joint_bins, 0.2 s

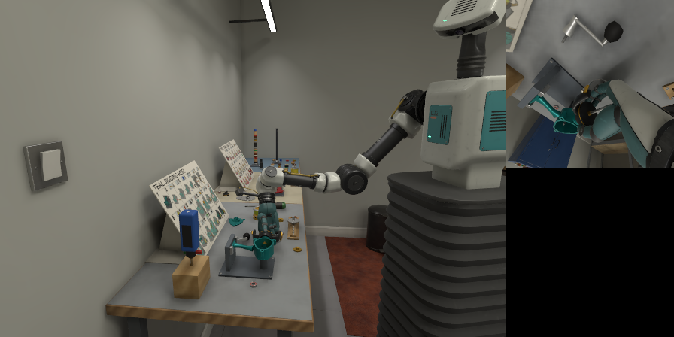R joints 36 7 65 49 -95 99, 568 -115 870, 10 98 -17, -2 -17 -98, 45, tips 16 16 124, 24 75 125, 5 77 125, -10 43 56, -22 42 51. Torso joints 390. Base. Camera 709 772 1300, -11 -97 -21, -99 12 -2

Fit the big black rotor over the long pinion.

128 127 128 127 128 128 79 128 128 128 128 128 128 128 128 128 128 128 128 128 128 128 128 128 128 128
